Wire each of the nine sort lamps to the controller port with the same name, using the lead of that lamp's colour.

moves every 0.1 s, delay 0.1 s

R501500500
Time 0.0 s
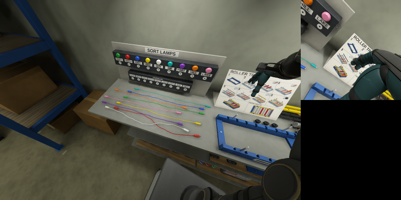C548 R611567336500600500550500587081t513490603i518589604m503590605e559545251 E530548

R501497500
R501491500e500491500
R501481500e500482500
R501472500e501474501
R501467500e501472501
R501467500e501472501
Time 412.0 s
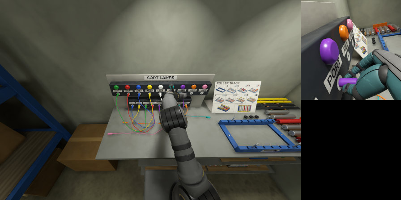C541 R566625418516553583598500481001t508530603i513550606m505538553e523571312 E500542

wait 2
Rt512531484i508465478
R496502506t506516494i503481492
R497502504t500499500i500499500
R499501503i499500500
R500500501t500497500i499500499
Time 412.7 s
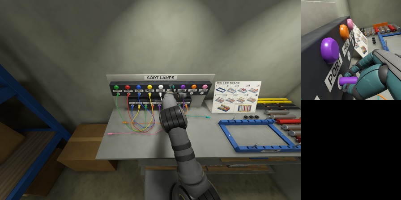C541 R566625418516553583598500481002t508531603i514553607m505538553e523571312 E500542

R501500499t500497500i499499499
Rt500496500i500500499
Rt502491501i500506499m500500502
Rt504491501i500507499m500499506
Rm500500506
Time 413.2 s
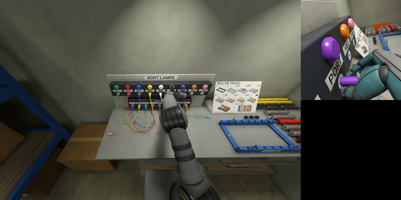C541 R566625417515553583598500482011t509524603i513557606m505538554e523570311 E500542

Rt503497501i500501500m500500505
Rm500500505
R500499499t502499501
R499495492m500500502
R497490483t503499500m500500501
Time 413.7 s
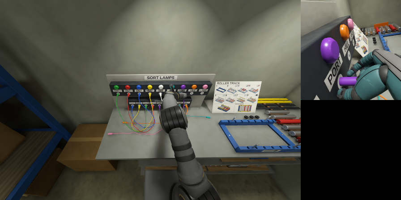C541 R566624417515553583598500482017t512519605i513560605m505537562e523570310 E500542

R495484473t501500500
R492481467500499500500
R484483465499496500500
R475487466499492500500
R462493473499487500500
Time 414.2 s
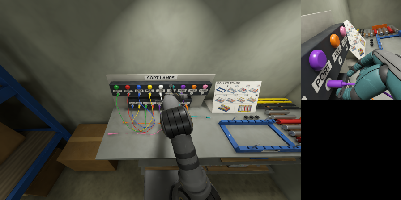C541 R562619406513553584599500484017t513519605i513560605m505537562e522562302 E500542

R450498482499483500500e496485471
R441502491499480500500
R436505496499478500500
R434505497499476500500
R433506496500476500500
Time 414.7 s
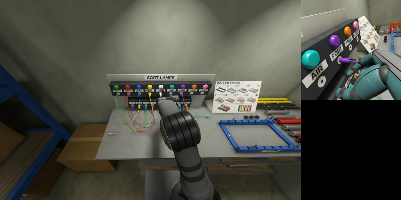C541 R541618400493554584600500509017t513519605i513560605m505537562e521555291 E500542

R432506492500475500500
R432506489500476499500
R432505487499475499500
R433505485499476499500
R433505483499476500500
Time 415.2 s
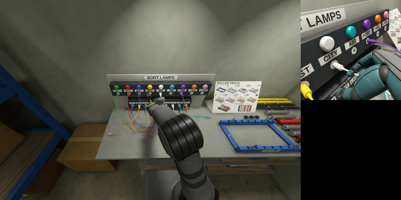C541 R512620396466555576591499541017t513519605i513560605m505537562e520553286 E500542

R434506481499476500500
R444506481499479500500
R454506481499483500500e496499493
R463506482500486500500
R466507482500487500500
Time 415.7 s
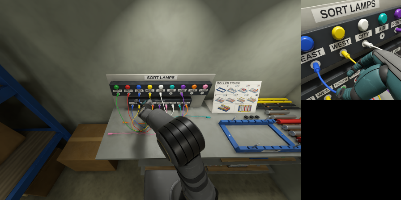C541 R488623388446556563576499565017t513519605i513560605m505537562e519553283 E500542

R467508483500487500500
R468508484499488500500
R468508484499488500500
R468509483499488500500
R468510481500488500500
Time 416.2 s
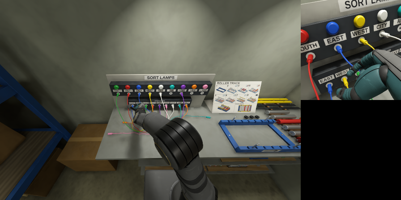C541 R475626381437556553564499577017t513519605i513560605m505537562e518553282 E500542

R469511479500488500500
R469511478500487500500
R467512477500487500500
R461517474499484500500
R454525470499480500500
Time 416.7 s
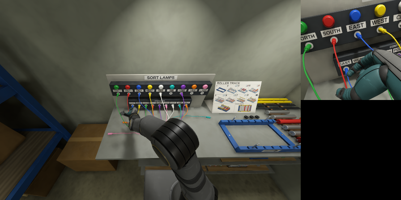C541 R461631372429557541549499587017t513519605i513560605m505537562e516554282 E500542

R452534467499477499500
R455542468499476499500
R462551471499476500500
R468558476499476500500
R474562482499476500500e481538538
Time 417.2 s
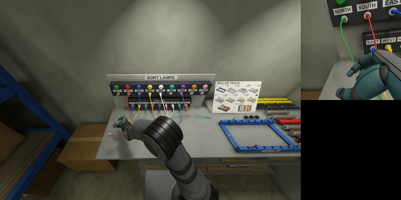C541 R442649359420558515518499598017t513519605i513560605m505537562e509562291 E500542

R479562488499477500500e483542538
R485552493499481500500
R490539496499487500500
R495522498500492500500
hold
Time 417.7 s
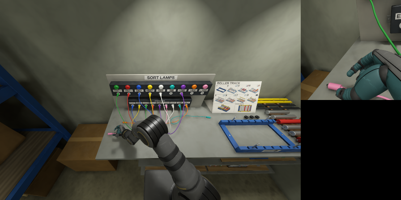C541 R435667354419559496495500600017t513519605i513560605m505537562e504574301 E500542

hold
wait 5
R502499501
hold
hold
R501499500
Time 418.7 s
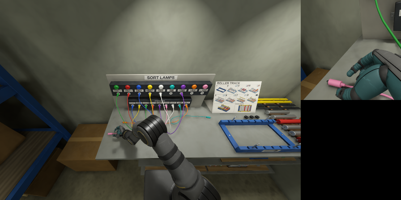C541 R435669354419559494492500600017t513519605i513560605m505537562e504576303 E500542

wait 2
R494504503
R486509507
R477515510
R473518512
R475519510
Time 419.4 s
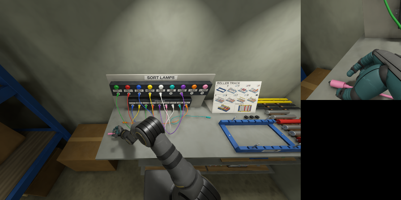C541 R430672356419559494492500600017t513519605i513560605m505537562e502579304 E500542

R481518508
R488515505
R494512503
hold
R500504500
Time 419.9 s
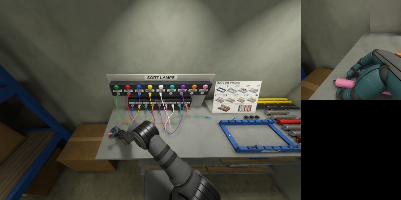C541 R424679359419559494492500600017t513519605i513560605m505537562e498588306 E500542

hold
Rt499500500
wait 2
Rt498500500
Rt499505500i500495500
hold
Rt499505500i500495500
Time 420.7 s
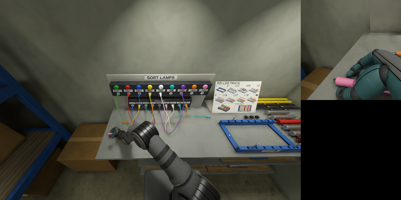C541 R423679359419559494492500600014t514521605i513558605m505537562e498589306 E500542

Rt499505500i500495500
Rt499505500i500495500
Rt499505500i500494500
Rt499506500i500494500
Rt499502499i500497499
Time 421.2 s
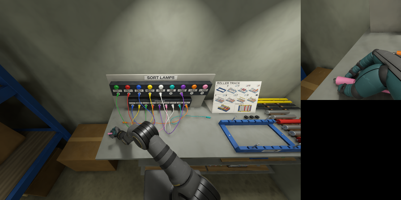C541 R423679359419559494492500600005t514527605i513552606m505537562e498589306 E500542

Rt500508497i501491497m500500499
Rt500515494i502485494m500500497
Rt501519493i503482493
Rm500500497
R501500500499500500500m500500497
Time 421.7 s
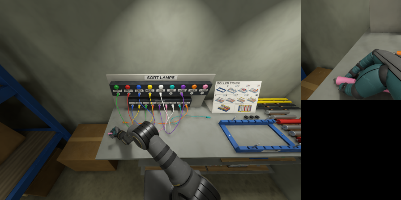C541 R423679359419559494492500600002t514529604i513551606m506537560e498589306 E500542

hold
R501500500m500500497
hold
hold
Rm500500498
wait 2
Rm500501498
hold
R501494500
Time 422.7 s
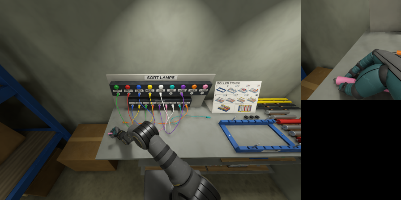C541 R423679359419558494493500600003t514529604i513551606m506538553e498589306 E500542

R501483500
R502467501500501500500t501515495i502484494
R505452502500503500500t500509497i501489496
R509442502500506500500t500508498i501491497e511456478
R514436502500509500500
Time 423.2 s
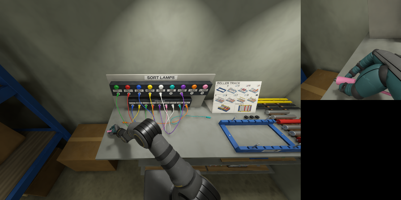C541 R424669359419559495494501600004t514528604i513551606m506538553e500583305 E500542

R517431504500512500500
R520429507500514500500t501511497i502490497
R524431510500516500500t501513496i502488496
R531437514500516500500t501514495i502486495
R535449517500515500500t502515495i503484494
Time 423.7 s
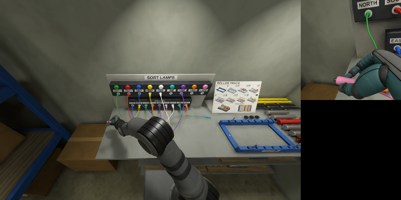C541 R431642362420559509512500599004t513528605i513551606m506538553e506564292 E500542

R537465519500513501500t502517494i503483493
R537478520500510500500i503482492
R536486520500509500500t501512496i502487495
R537489520500508500500t500508498i501492498
R536491520500508500500
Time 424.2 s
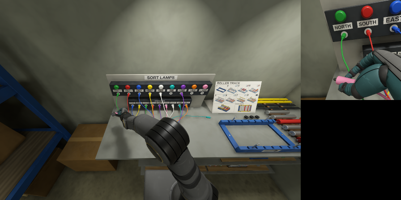C541 R445630370422559522528500596003t514528605i513550605m506538553e513557285 E500542

R537493520500508500500i501491497
R537493520500508500500
R537494519500508500500
R537494520500509500500
R537494521500509500500
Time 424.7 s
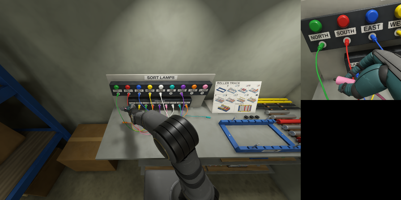C541 R461627379425559531539500592004t514528605i513550605m506538553e518554285 E500542

R537495522500508500500
R537495521500508500500
R538495520500508500500
R537495518500508500500
R537495517500508500500
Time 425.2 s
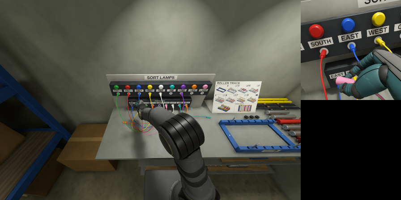C541 R474625386429559539548500588004t514528605i513550605m506538553e521554286 E500542

R537495517500508500500
R537495516500508500500
R537495516500508500500
R537494515500509500500
R537494515500509500500e502500502
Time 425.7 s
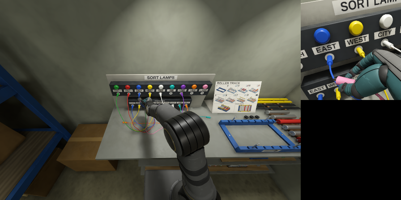C541 R489624393434559546558500582004t514528605i513550605m506538553e524553287 E500542

R537495514500508500500e502500502
R537495514500508500500
R538495513500508500500
R544494511500510500500
R554493507500512500500
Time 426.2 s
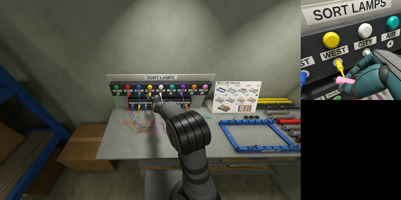C541 R505621399440559555568500574004t514528605i513550605m506538553e526553288 E500542

R564493503500514500500
R571493501500515500500
R573493500500516500500
R573494500500517500500
R573494501500517500500
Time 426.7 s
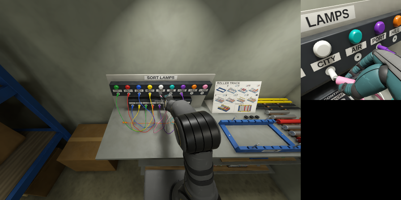C541 R529619400451559564580500560004t514528605i513550605m506538553e529551287 E500542

R573494501500516500500
R574494501499516500500
R574495501500516500500
R573496500500517500500
R573498500500517499500
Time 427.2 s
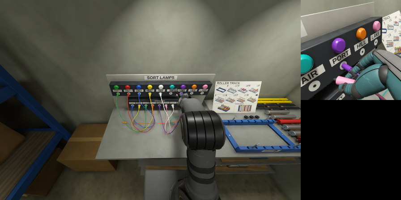C541 R559617401466559574591501541004t514528605i513550605m506538553e533551289 E500542

R572500501500516499500
R573503501500516499500
R572506501500516500500
R572509500500516500500
R568512501500516500500
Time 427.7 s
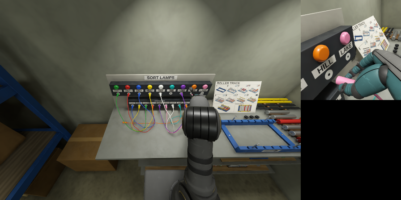C541 R588617401484559579598500520004t514528605i513550605m506538553e537554296 E500542

R562514502500514500500
R550515509500512500500t501511496i502490497
R537515519500509500500t501513495i502489496
R523513526t501511496i502490497
R512511528t500509497i501491497
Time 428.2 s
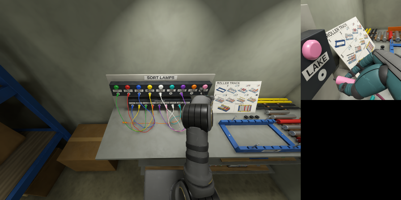C541 R609623405497559581600501503003t514528604i513551606m506538553e541563307 E500542

R505508522t500508498
R501504514t500509497
Rt500509498
Ri501492497
hold
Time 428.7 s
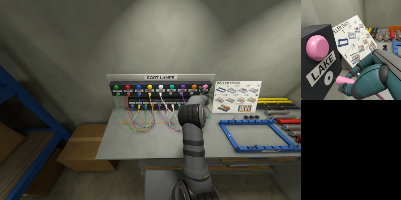C541 R611625412498559581600500502004t514528605i513551605m506538553e541571315 E500542

hold
hold
hold
R500500499
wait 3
R501499502496498500500
R501497504493497500500
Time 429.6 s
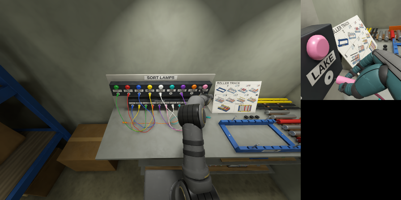C541 R611626412498559581600500502004t514528605i513551605m506538553e541571315 E500542

R501497506493497500500
R500498507
R500499507
R500500506
R500500505500501500500
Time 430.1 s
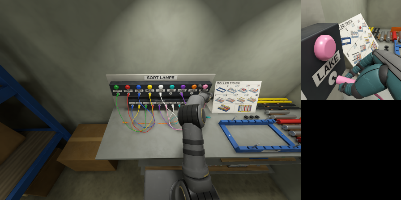C541 R611625414496565576600501505004t514528605i513551605m506538553e542573316 E500542

R499499504500502500500
R498499503500502500500
Rt501509497i501490497
Rt502511496i502488496
R500500502t502513496i502487496
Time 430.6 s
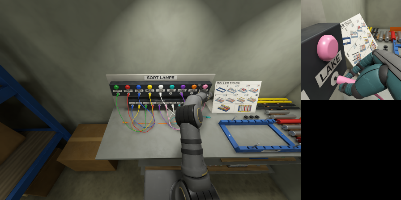C541 R611625415498565576600501503003t513529605i513551605m506538553e540574317 E500542

Rt502514495i503485495
Rt502516494i503483494
Rt502517493i503482493
hold
hold
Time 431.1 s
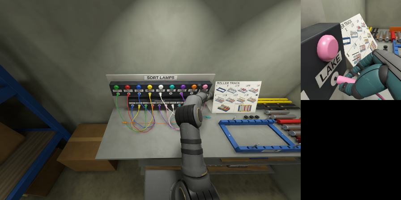C541 R611625415498565576600501503003t513529604i513551605m506538552e540574318 E500542

hold
R500499502499500500500t503526488i505473487m500500501
R499499503498501500500t505534481i508465479
R498500505498503500500i508465478
R496500507499506500500t506535480e488514508
